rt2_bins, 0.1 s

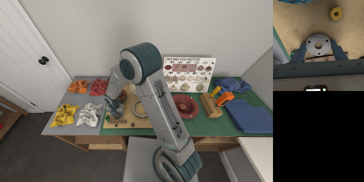R 330 338 27, 0 0 -100, -1 -100 0, 62. Base. Camera 0 158 717, 64 7 -77, 10 -99 0

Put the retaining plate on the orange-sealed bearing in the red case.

0 128 129 136 128 128 128 124 128 128 128
